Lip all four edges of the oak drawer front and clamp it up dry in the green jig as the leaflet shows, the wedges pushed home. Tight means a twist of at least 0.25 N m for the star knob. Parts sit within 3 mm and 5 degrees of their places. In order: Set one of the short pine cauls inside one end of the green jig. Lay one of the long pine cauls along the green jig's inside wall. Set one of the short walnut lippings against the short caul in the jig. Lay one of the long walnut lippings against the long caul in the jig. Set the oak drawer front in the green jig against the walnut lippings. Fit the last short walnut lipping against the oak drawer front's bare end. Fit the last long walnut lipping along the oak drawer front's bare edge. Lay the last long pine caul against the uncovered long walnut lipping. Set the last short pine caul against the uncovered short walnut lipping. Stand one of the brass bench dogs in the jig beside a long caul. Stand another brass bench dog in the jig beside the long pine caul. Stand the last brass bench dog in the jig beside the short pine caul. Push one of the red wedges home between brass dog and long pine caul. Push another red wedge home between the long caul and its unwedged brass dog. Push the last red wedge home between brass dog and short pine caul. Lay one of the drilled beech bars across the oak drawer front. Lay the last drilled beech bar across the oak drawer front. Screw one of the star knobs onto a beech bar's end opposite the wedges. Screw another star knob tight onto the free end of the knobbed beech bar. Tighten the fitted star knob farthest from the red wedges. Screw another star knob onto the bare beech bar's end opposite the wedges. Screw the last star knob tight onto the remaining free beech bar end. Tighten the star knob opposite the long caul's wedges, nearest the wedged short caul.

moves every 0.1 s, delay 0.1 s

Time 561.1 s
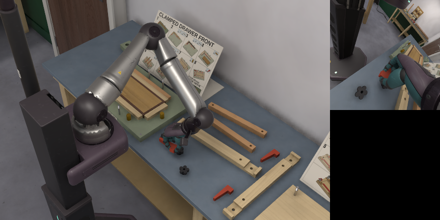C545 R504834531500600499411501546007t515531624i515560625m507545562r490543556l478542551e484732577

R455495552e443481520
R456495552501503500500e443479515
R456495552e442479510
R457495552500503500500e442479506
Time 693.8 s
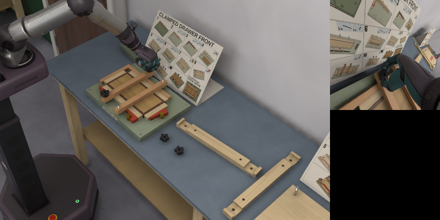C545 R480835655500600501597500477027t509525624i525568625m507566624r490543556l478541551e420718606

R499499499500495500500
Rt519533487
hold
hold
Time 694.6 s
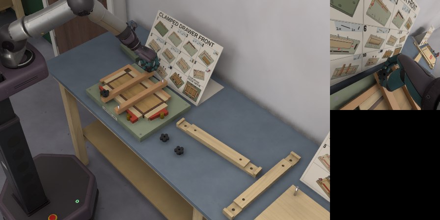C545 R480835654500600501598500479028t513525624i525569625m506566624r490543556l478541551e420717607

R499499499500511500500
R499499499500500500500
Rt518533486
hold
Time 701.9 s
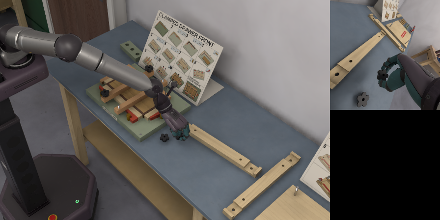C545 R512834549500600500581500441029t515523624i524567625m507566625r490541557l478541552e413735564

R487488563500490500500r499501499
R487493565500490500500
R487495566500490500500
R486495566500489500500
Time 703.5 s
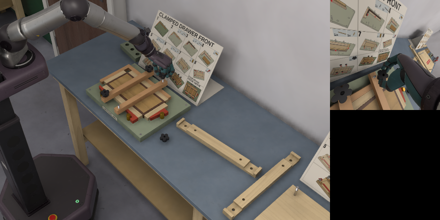C545 R497827634500600500599500484029t515523624i524567625m507566625r489542556l478542551e417715596

hold
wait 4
R499499499
hold
hold
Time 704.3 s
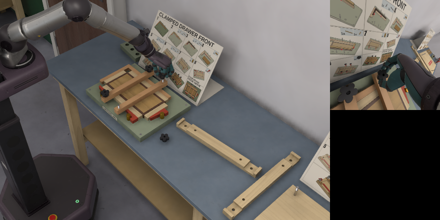C545 R496829636500600500599500485029t515523624i524567625m507566625r489542556l478542551e418717597

R499500499
R500502499498500500500
R500504499497500500500
R500505499
R499505500
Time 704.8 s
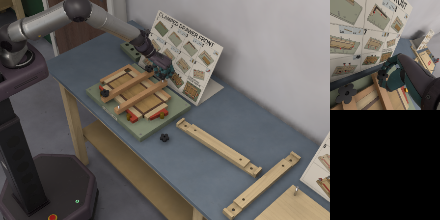C545 R497830635500600498599500485029t515523624i524567625m507566625r489542556l478542551e419717597

R499505500
R498506500
R499506500
R499504500
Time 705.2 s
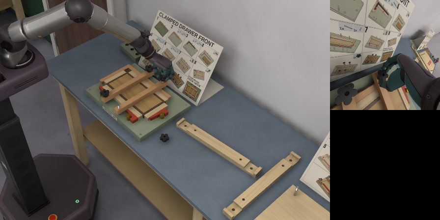C545 R497833635500600497599500485029t515523624i524567625m507566625r489542556l478542551e420719598

R499502500
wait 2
R501501499501500500500t501507499i499496499m500497499
R504502499t500499500i500499500m500499500
R506503498502500500500t500498500i500502500m500502500
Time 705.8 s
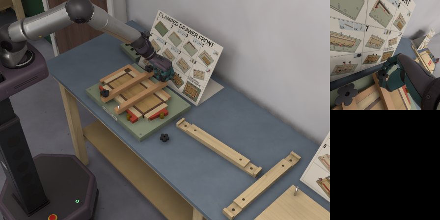C545 R497833635500600498599500485029t515522624i524567625m507565625r489542556l478542551e420719598

R508503499502500499500t500497500i500505500m500505500
R511502505t500493500i500513500m500514500r500499502l500499501
R514501511t501492500i500513500m500515500r501497503l501497503
R519500513t502494500r500499506l501498505
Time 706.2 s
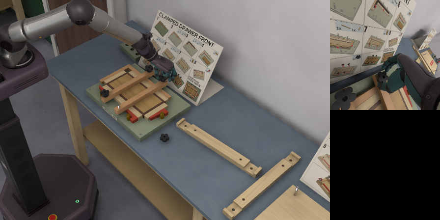C545 R499834635500600500599500485045t514512624i524573625m507571625r490542556l478541551e421721598

R522500509m500504500r500500504
R524499498t503503500r500500503l500500502
R522498488t502507500r500500502l500500503
R514498478t500509500r500500502
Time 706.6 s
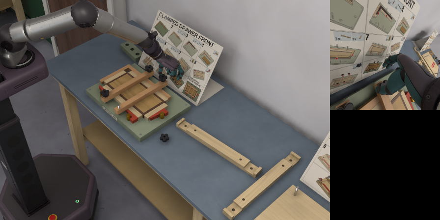C545 R506835639500600500599500485066t517501624i524582625m507582625r490540562l478539556e424726600

R504498471t495510500r500500502
R491499472500500500500t491509500r500500502l501500502
R481500476t490504500r500500502e492489485
R473502488t487495500e492487491
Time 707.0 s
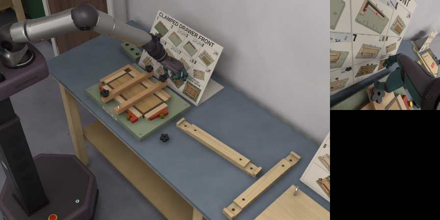C545 R510834633500600500599500484050t525517624i524582625m507582625r490540565l478539559e423726596

R471502501t488489500e494488498
R477501514t492487500e497492506
R485500522t497489500e501497511
R497500525t501492501e504503513
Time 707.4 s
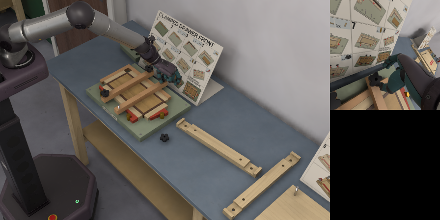C545 R501835630500600500599500485054t508513623i524582625m507582625r490540566l479539560e421722594

R507499524t504496501e507508513
R516499516t505504501
R521499508t508508501
R523499496t508511501
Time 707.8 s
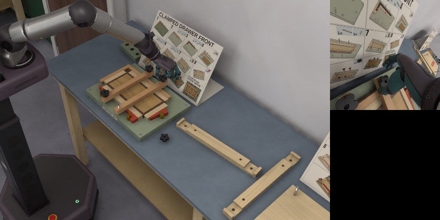C545 R502835638500600500599500485064t509503624i524582625m507582625r490540566l479539560e423724598

R521499486t505513500
R513499477t501513500
R504499472t497511499
R491500473t494506499
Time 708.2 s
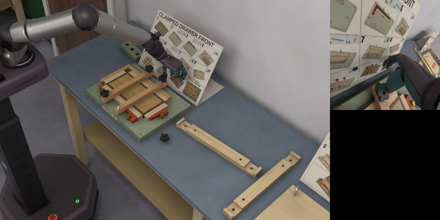C545 R509835637500600501599500485054t522512625i524582625m507582625r490540566l479539560e424728598

R481500478t492500500
R475501489t491495500
R473501501t493491501
R477501513t495489501
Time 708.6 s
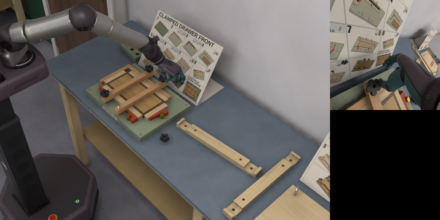C545 R506835629500600501599500485044t516523623i524582625m507582625r490540566l479539560e422724594

R485500521t499488501
R496500525t502490500
R506500525t505493500
R515499518t507497500
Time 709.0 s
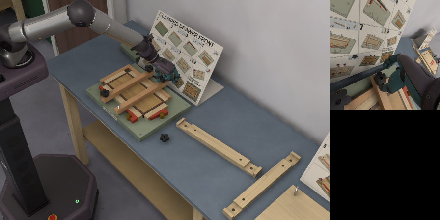C545 R500835634500600500599500485056t508510624i524582625m507582625r490540566l479539560e422722597

R521499510t509501501
R523498497t508505501
R521499486t505508501
R513498477t502510501
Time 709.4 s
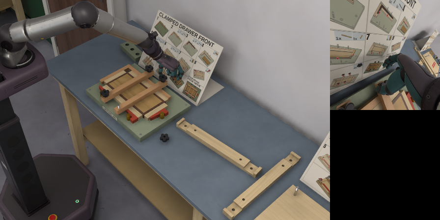C545 R506836639500600500599500485064t516503624i524582625m507582625r490540566l479539560e424727600

R503499472t498511500
R491499472t494509500
R482500476
R474501487t489496500
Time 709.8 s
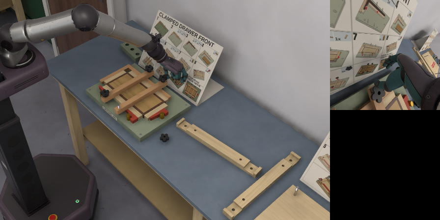C545 R509835633500600501599500484048t526519624i524582625m507582625r490540566l479539560e424727596

R472502500t487489500e494489498
R476502514t490486500e497493504
R484501522t495486500
R496500525t500489500
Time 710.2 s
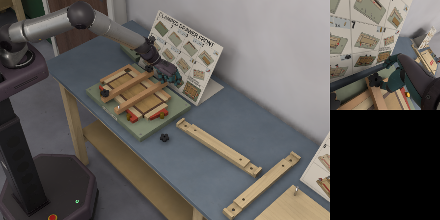C545 R502835630500600500599500484049t510518623i524582625m507582625r490540566l479539560e421723594

R506500524t504493501
R516499518t506496501
R521499510t508501501
R523499497t508505501
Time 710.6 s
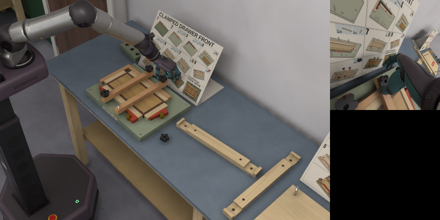C545 R502836638500600500599500485064t508503624i524582625m507582625r490540566l479539560e423724599

R521499486t506509501
R513499477t503512501
R504499471t498514500
R492499471t494512500
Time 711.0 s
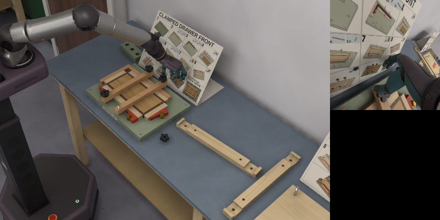C545 R509836637500600501599500485062t523505625i524582625m507582625r490540566l479539560e425728598

R482500475t489506499
R474501487t489497500
R472502500t488491500
R477501513t492488501
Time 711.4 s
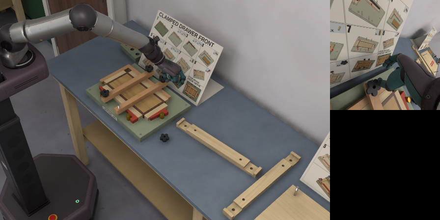C545 R506835629500600500599500484043t518524623i524582625m507582625r490540566l479539560e422725594

R484501521t496487501
R491500517t500489501
R495500510t504492500
Rt507496500
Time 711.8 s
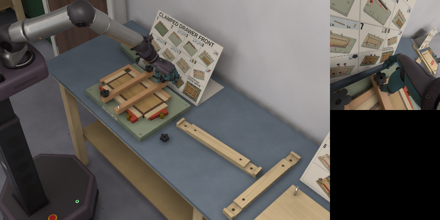C545 R500836634500600500599500485056t507511624i524582625m507582625r490540566l479539560e422722597

R498499501t507499500
Rt506502501
R498498500t504503501
R496491500t504504501
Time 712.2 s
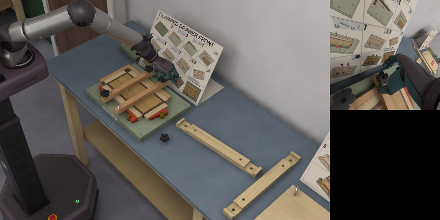C545 R499836635500600500599500485061t514506624i524582625m507582625r490540566l479539560e422722597

R494483500t503505500e493489496
R496469500t502505500e489482494
R499460500t500505500e486479493
R502460499t498502500
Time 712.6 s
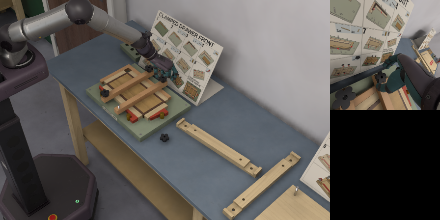C545 R498831635500600500599500485056t517511625i524582625m507582625r490540566l479539560e420719596

R502468499t498500500
R501480499
hold
hold
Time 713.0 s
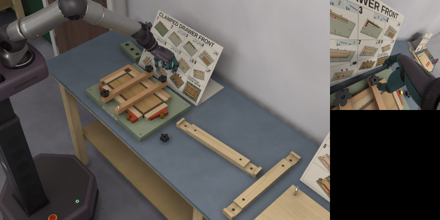C545 R499820635500600500599500485054t516512625i524582625m507582625r490540566l479539560e415713594

R499499500
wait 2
R501498498501501499500
R505495492503502498500
R511491483506504495500
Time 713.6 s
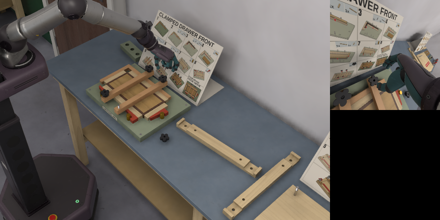C545 R500819635500600501599500485055t516512625i524582625m507582625r490540566l479539560e415713594

R518485473510507493500e493494487
R523478462515509490500e489491484
R527471452518511488500e485489480
R526465440521511487500e481488476
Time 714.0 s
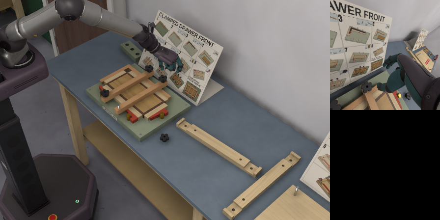C545 R506815627508599511597495478055t516512625i524582625m507582625r490540566l479539560e413711590

R523459431524512486500e478486474
R517452422526512485500e475485473
R508448417527511486500e472484473
R500455426519501488500e476489476
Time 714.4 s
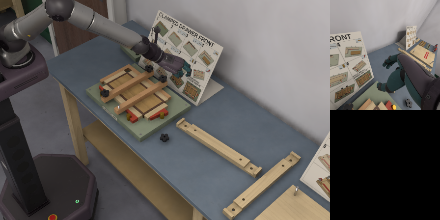C545 R515801606527590534591487461055t516512625i524582625m507582625r490540566l479539560e406706582

R497477453500483491500e490500483
R494503480481466493500
R489523496470456496500
R482533496468455499500
